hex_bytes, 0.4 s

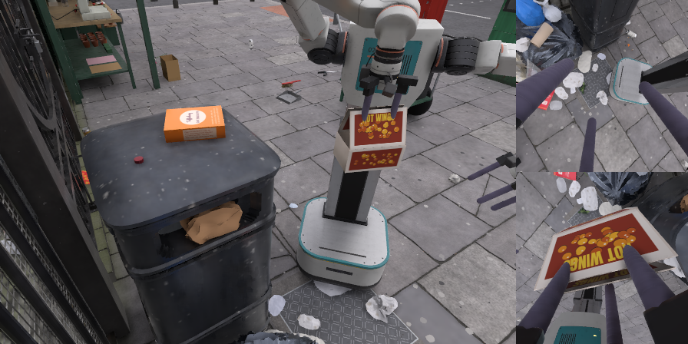R 312 393 759, 1 100 1, -79 1 -62, 74. L 687 628 715, -60 78 17, -14 -32 94, 112. Camera 1623, 0 60 80, 100 0 0

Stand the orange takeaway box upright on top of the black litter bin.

553B3D5D67EE7F8998627C4187F5A16E59C9811095
